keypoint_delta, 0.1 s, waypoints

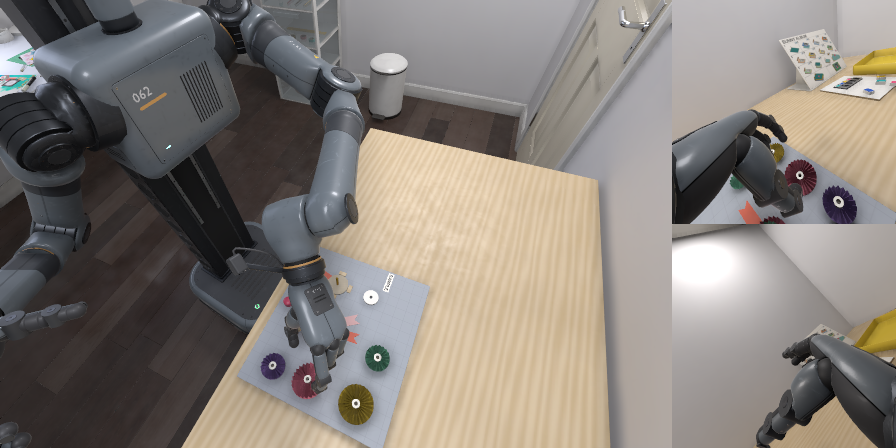R -316 316 72, 100 3 7, 7 -27 -96, 96, tips 17 -13 122, 29 106 124, 6 107 125, -18 107 121. L -71 519 113, -20 91 -36, -62 17 77, 42, tips 17 -6 118, 27 -86 120, 6 -44 75, -13 -40 67. Camera 602, -4 81 59, 100 5 0

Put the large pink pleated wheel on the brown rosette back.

R500500501501499499501499500 L498525497498500503504498496t500500500i500499500m500499500r500499500
